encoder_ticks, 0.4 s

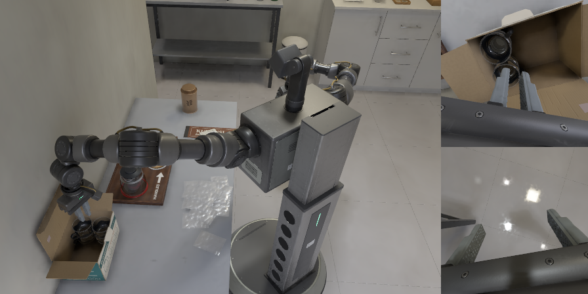R joints 64 64 -69 104 -76 -35 -49, 544 -483 4, 41 -19 -89, -18 -98 13, 96. L joints 14 124 -46 86 -64 35 101, 213 760 195, -1 0 -100, -41 91 1, 17. Torso joints 606. Base. Camera -642 808 1175, 60 -43 -67, -57 -82 1
2777,2771,1267,3228,1184,1651,1487,96,2206,3462,1526,3030,1325,2443,3192,17,606,0,0,2048

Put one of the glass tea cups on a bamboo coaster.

2769,2791,1269,3240,1189,1652,1494,96,2264,3475,1451,3027,1327,2445,3177,17,606,0,0,2011
